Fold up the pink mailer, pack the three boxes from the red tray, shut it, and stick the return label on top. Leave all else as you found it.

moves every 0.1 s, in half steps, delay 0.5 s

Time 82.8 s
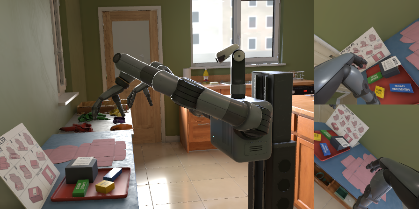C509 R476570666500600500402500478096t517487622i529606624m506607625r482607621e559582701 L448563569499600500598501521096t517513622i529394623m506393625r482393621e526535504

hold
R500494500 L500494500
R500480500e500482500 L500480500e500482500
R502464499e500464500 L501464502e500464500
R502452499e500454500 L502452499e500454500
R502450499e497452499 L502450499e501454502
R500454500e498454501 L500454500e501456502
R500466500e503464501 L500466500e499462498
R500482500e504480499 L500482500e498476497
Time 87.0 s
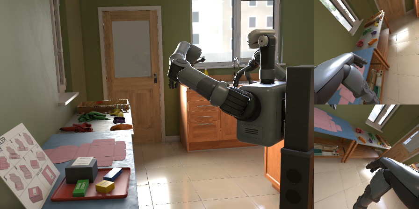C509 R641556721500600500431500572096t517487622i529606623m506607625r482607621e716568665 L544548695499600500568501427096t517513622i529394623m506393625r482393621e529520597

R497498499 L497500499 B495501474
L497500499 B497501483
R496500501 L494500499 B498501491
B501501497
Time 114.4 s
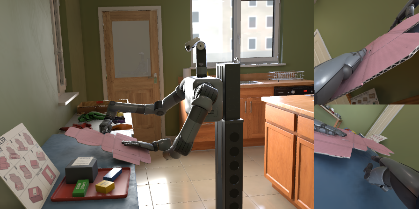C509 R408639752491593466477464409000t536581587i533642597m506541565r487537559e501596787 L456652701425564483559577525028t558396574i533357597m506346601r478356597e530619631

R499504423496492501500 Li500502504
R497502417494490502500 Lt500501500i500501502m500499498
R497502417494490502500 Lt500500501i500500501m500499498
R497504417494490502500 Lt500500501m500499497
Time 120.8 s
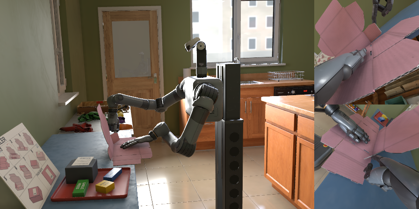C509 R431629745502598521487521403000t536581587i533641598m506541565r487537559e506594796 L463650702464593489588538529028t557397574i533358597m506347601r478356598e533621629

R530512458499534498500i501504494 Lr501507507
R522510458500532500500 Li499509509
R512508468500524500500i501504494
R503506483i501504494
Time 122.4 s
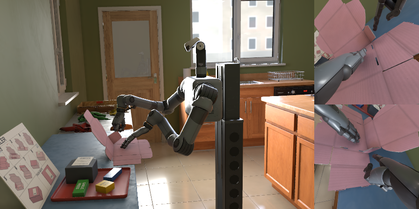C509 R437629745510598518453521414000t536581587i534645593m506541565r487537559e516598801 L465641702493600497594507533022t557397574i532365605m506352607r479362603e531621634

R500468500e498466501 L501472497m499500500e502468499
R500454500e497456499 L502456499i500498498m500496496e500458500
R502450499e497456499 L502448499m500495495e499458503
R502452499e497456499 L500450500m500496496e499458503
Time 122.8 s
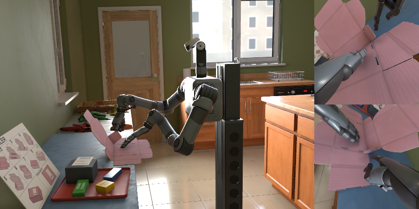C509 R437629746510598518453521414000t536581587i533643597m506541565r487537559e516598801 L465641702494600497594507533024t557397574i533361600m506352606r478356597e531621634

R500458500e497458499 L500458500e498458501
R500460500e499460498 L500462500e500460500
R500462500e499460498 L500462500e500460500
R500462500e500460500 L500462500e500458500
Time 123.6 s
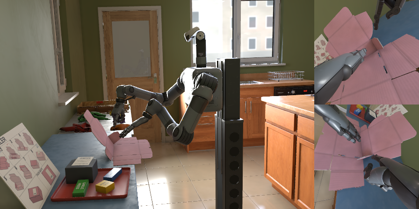C509 R437611745510598518453521414000t536581587i533643597m506541565r487537559e515580802 L465623702495600498594505533028t557397574i533357596m506347602r478356597e531604635

hold
hold
hold
Lt508505503i500504504m500501501
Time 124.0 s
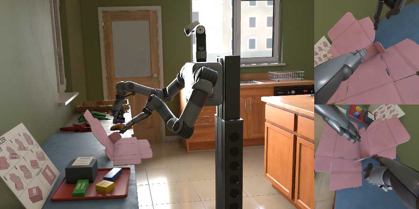C509 R437607745510598518453521414000t536581587i533643597m506541565r487537559e516575801 L465619702495600498594505533028t557397574i533357596m506347602r478356597e532598634

L500500500t522527517i498513514m500510509r500504504
Lt518556535i497521519m500526518r501511511
Lt488581544i497527520m500531518r503525519
Lt443589532m500527512r503529518
Lt442563514i498516508m500518506r502518510
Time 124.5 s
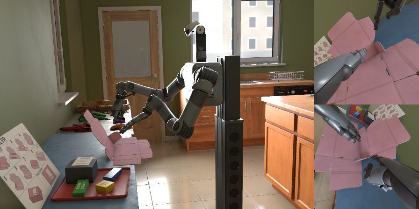C509 R437607745510598518453521414000t536581587i533643597m506541565r487537559e516575801 L465619702495600498594505533028t559398575i533358597m506347602r478356597e532598634

Lt466532501m500513503r501512505
Lt486512497m500508501r501507502
R503500501 Lt494500500i500503501m500505500r501507501
R519520496492500503500 L497502495499512498500t496494501i499507502m500508500r501509500
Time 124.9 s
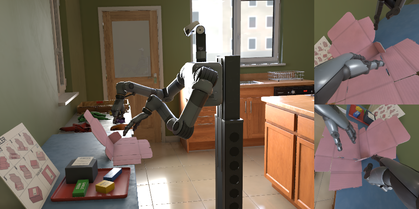C509 R437607745510598518453521414000t536581587i533643597m506541565r487537559e516575801 L465619702495600498594505533080t557479622i530385620m506380622r481380616e532598634

R542546493484498508500 L490504490499528498500t498495501i499509501m500510500r501510500
R558562492481498511500 L487504487501536497500t499495500m500505500r500505500
R562564492479498512500 L488502489501538497500m500504500r500504500
R559564491479498512500 L488504489501538497500t500494501i500501501m500501500
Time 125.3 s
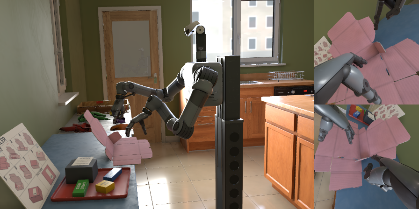C509 R437607745510598518453521414000t536581587i533643597m506541565r487537559e516575802 L465619702495600498594505533096t519511623i529394624m506393625r482393621e532598634

R558564492479498512500 L487504487501538497500t500499500i500501500
R558564489478498510500 L487504487501538497500t500501500i500501500m500501500
R559564491478498510500 L487504487499536496500e491478458
R561560490481500511500 L487504487499536496500i500499500
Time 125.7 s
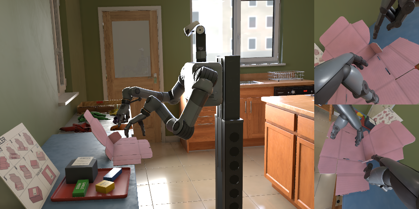C509 R448618743503600505453506412000t536581587i533642597m506541565r487537559e532582805 L463620700497600498600503509084t517503624i528404625m506401625r483402621e531596626

R563556486482500510500 L487504487501536497500
R569548480484502508500 L487504487501536497500
R572540475486506507500 L487504487501538497500
R576532470487508506500e587498475 L487504487501538497500
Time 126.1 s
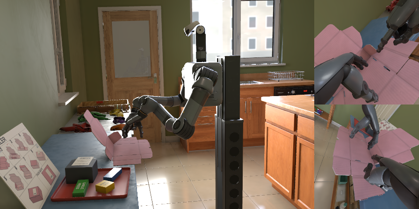C509 R460632741494599488454487412000t536581587i533642597m506541565r487537559e552586805 L460621697499600498598501480082t517503624i528405625m506403625r483403621e530593617

R576526470488508508500e586494473 L485504486501536497500
R576526470490508507500e581488474 L485504486501536497500
R573528469490508507500 L487504487499536496500
R566530469490508507500 L487504487499536496500
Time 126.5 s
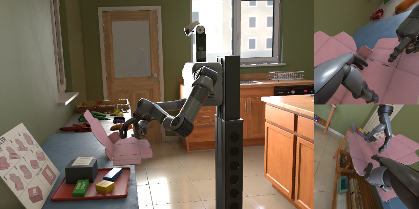C509 R474642737487596477453473416000t536581587i533642597m506541565r487537559e570587802 L457622695500600497589498454083t516503624i528404625m506403625r483403621e528588610

R560534471491508504500 L487506487501536497500
R541540475494508502500 L485506489501538497500
R519542478497506502500 L487506487501538497500
R499538477497504502500 L487510487499536498500
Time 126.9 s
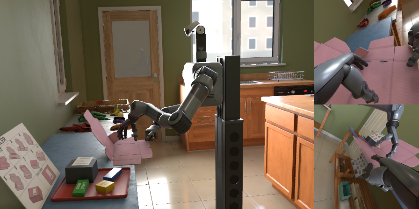C509 R490647730480593470449464422000t536581587i533642597m506541565r487537559e587585797 L454623692502600496572496431083t516503624i528404625m506403625r483403621e524581605

R488528475497504502500 L486514490498536497500
R482518474497504502500 L489524491499534496500
R475508471497504502500 L490536490501532497500
R473504468498504501500 L494548492499522498500
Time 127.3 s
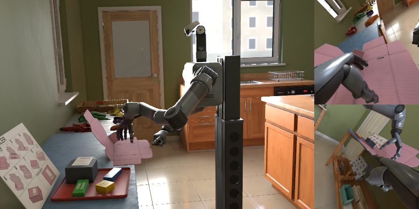C509 R499655724476591467446459427000t536581587i533642597m506541565r487537559e594584793 L451624690503600495550495413083t517503624i528404625m506403625r483403621e520575603

R474500469498504501500e493526458 L498552497
R480484482500500500500e500516468 L500538500
R489464495503496498500
R489454502505494497500 L503528493m500497502
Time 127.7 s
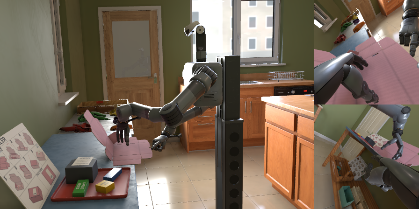C509 R495660718473590465444456429000t536581587i533642597m506541565r487537559e591589788 L449629687504600494526493404083t517503624i528404625m506403625r483403621e515572605

R485450503507494495500i500501499 Lm500497502
R479448505507496493500i500503496 Lm500496502
R472444505510496490500i501506493
R462446504515494490500i501507491e467522486 Lm500495503
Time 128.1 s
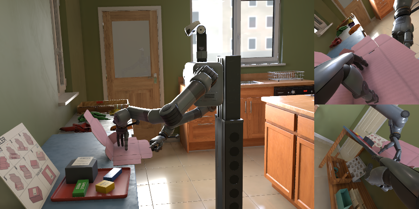C509 R492656714473590466445456429000t536581587i533642597m506541565r487537559e591592781 L448634688501600496522496403082t517503624i528403625m506406623r483403621e515574607

R453450503515492487500i501507491e447528490 Lm500495503
R446454503515492487500i501504494e428532498 Lm500494503
R442460503517492489500
R441468502518494488500i501504494 Lm500493503
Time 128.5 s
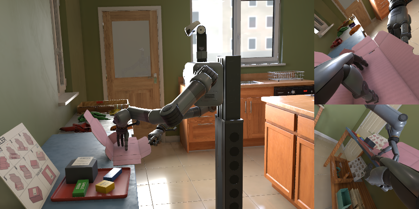C509 R489646715479593471446464424000t536581587i533641598m506541565r487537559e590594780 L448634688501600497522497402082t517503624i528403625m506406623r483403621e515574606

R438474501521496485500 Lm500493502
R440482500523496484500 Lm500492502
R442490501521496485500i500502497
R450500501521498488500i500499501 Lm500491502
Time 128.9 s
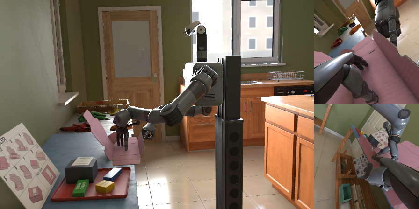C509 R480637716488598482451479416000t536581587i533643596m506541565r487537559e576599780 L448634688501600497522497403082t517503624i528404625m506406624r483403621e515574606

R458508502518500490500i499496505
R472510502510502493500i499494508
Ri499495507 Lm500491502
Ri499495507 Lm500491501
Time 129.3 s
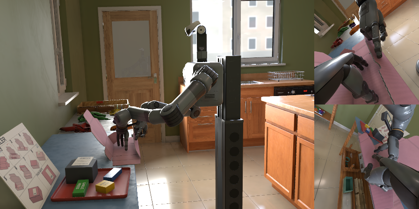C509 R470633717499600498455498411000t536581587i534646592m506541565r487537559e555603780 L448633688500600497522497403082t517503624i528404625m506405624r483403621e516574606

R489510505i499492509
R505498507505504497500i499492509
R525484512507500495500i500496504
R546482514508494494500i500500499e530498511
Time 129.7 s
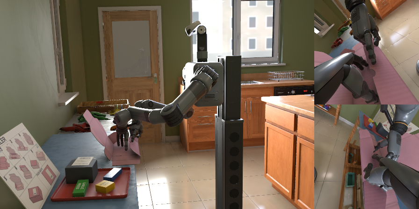C509 R466633716502600504457505410000t536581587i534644595m506541565r487537559e547602779 L448633687500600497523497403083t517503624i528404625m506404625r483403621e516574606

R559490515508490494500i501504494
R558506514511486495500i501505493 Lm500490501
R550520512511480495500i500503496
R530520509508484494500i500500501r500501500
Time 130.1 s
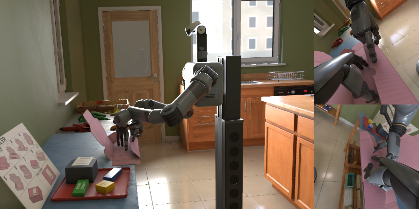C509 R469631717502600505458505409000t536581587i533640600m506541565r487537559e549602780 L448633687500600497522497403083t517503624i528404625m506404625r483403621e516574606

R509510506
hold
R496502501i500499501 Lm500490501
Rr500499500
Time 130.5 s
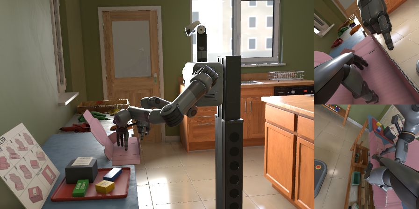C509 R482631720503599513470513406000t536581587i534644594m506541565r487537559e556601784 L448633687500600497522497403083t517503624i528404625m506404625r483403621e516574606

hold
R494504502 Lm500489501
R492504503
R492504503
Rr500501500
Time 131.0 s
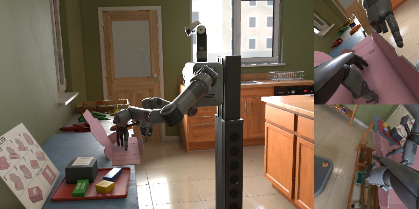C509 R483632721504599514471514405000t536581587i533643596m506541565r487537559e556600785 L448633687500600497522497403083t517503624i528404625m506404624r483403621e516574606

hold
Rr500501501
R493502507 L504522499t500504500i500497500m500485500r500496500
R482504541502496499500 L504486499493498493500t500509498i501494499m500478498r499493500
R472506580503492498500 L504446499493494493500t501508498i501492499m500475497
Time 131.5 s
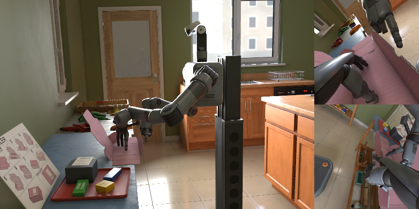C509 R483632721504599514471514405000t536581587i533643596m506541565r487537559e556600785 L448633687500600497522497403083t517503624i528404625m506404624r483403621e516574606

R471504600505490497500r500499500e495480535 L507432500491482494500i501493498m500492498r499494500
R474502600506488498500 L520450494491470494500i500496499m500507501r500496500
R476502596506488498500r500499499 L527472489494464495500t500501500m500511502
R475502587506490498500 L527484486495464496500m500508501r500499500
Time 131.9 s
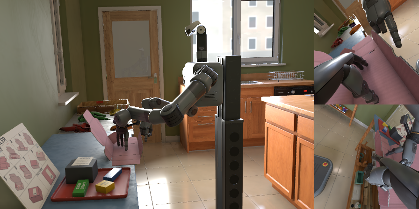C509 R481632724504599515472515405000t536581587i533643596m506541565r487538560e556600787 L449633687502600496523496403095t516507623i528400625m506392625r483400621e516573605

R482502556504494499500 L525494488494464495500m500504501e519502482
L523496491495464493500e517502486
R499502503 L523496491497464495500
L527496489495464496500
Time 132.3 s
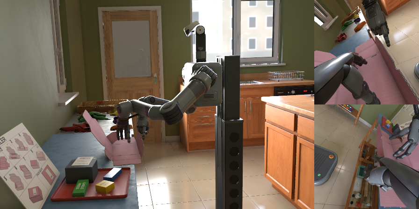C509 R475633746504598519480519404000t536581587i533643596m506541565r487537560e554595795 L452621686507599492541490409096t517513622i529393623m506389624r482393621e517571601

L527496489495464496500
L526496492494466495500
L525496490494466495500
L525496490495464496500
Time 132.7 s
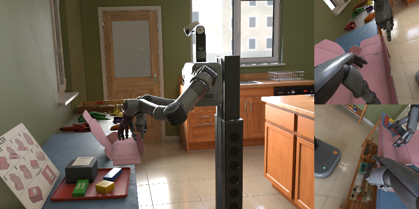C509 R473633753503598521483521404000t536581587i533643596m506541565r487537559e553593798 L457620683513599492563485424096t517513622i529393623m506393625r482393621e522572598

R502500499 L525496490495464496500
L525496490494464495500
L525496490495464493500
L525498490497466495500
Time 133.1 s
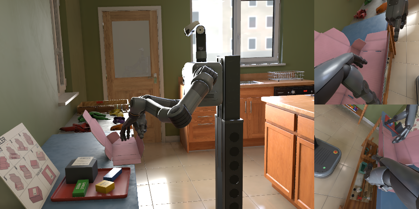C509 R473634753503598521483521404000t536581587i533643596m506541565r487537559e553593798 L463619681519598492581480444096t517513622i529393623m506393625r482393621e526574596

L525504490495466496500
L522516490494466495500
L514542493495478496500
L502562496497490499500
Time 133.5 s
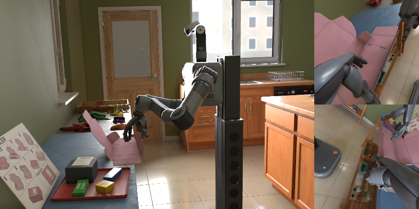C509 R473633753503598521483521404000t536581587i533643596m506541565r487537559e553593798 L469618679524597495592476470096t517513622i529393623m506393625r482393621e529577597

L499564498
L497552499500500500500e507506503
L500530500
Lm500497500
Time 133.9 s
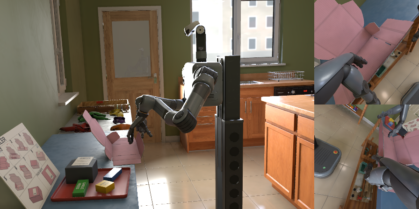C509 R473633753503598521483521404000t536581587i533643596m506541565r487537559e553593798 L473622677527596498596473492096t517513622i529393623m506393625r482393621e532581598

hold
Lm500496501
Lm500495501
Lm500494501
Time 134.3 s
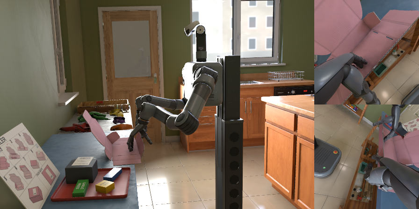C509 R473633753503598521483521404000t536581587i533643596m506541565r487537559e553593798 L472630677525597498597475494096t517513622i529393623m506396624r482393621e533582599

Lm500493501
R499500498 Lm500493501
Lm500492500
hold
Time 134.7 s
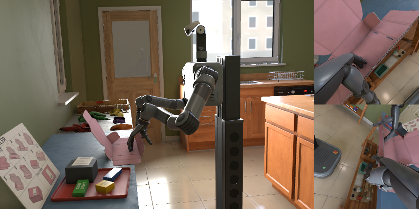C509 R473633753503598521483521404000t536581587i533643596m506541565r487537559e553593798 L472631677524597498597476494096t517513622i529393623m506396624r482393621e534583599

R498500501 Lm500491500
Lm500490500
R479500502499496498500
R447498507499488498500 Lm500489499
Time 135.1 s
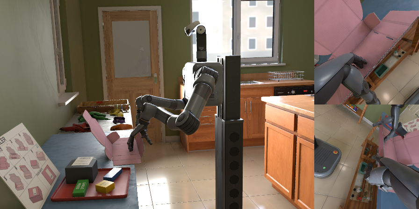C509 R474633753503598521483521404000t536581587i533643596m506541565r487537559e553593798 L472631677523597498597477494096t517513622i529393623m506396625r482393621e534583599

R427494506502482499500
R424488499502478499500e420494489
R430486490500478500500 Lm500489498
R437486478500478500500i500499501 Lm500488498
R441488467500480500500
